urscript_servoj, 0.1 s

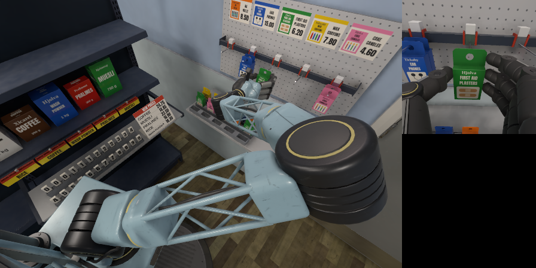R joints 73 58 70 125 10 -64 33, 802 -277 318, 92 -38 -13, -38 -92 0, 53, tips 0 -39 176, 30 37 178, 0 37 178, -30 37 178. Torso joints 544. Base. Camera 44 -285 835, 57 24 -78, 35 -94 -4
servoj([1.2777, 1.0143, 1.2268, 2.1900, 0.1748, -1.1135, 0.5772])
rq_move(167)
set_thumb([0.000, -0.039, 0.176])
set_index([0.030, 0.037, 0.178])
set_middle([0.000, 0.037, 0.178])
set_ring([-0.030, 0.037, 0.178])
set_torso([0.544])
set_base([0.000, 0.000, 0.0000])

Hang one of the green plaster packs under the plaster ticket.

servoj([1.2587, 1.0248, 1.2175, 2.1536, 0.1718, -1.1082, 0.5749])
rq_move(192)
set_thumb([0.000, -0.034, 0.175])
set_index([0.030, 0.034, 0.177])
set_middle([0.000, 0.034, 0.177])
set_ring([-0.030, 0.034, 0.177])
set_base([0.000, 0.000, 0.0002])
